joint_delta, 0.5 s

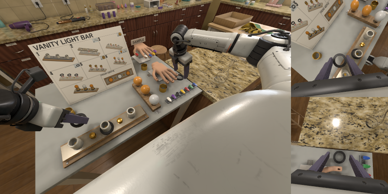R joints 80 67 -86 88 -113 93 113, 472 -522 901, -1 -36 -93, -100 3 0, 82. L joints 80 42 -75 123 -103 83 31, 427 82 969, 25 -26 -93, -74 -67 -1, 56. Torso joints 369. Base. Head -32 52. Camera 134 -40 1331, 53 -33 -78, -53 -85 0

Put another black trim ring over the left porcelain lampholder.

R500500500499500499500500 L477631511616549467400494 B500500500
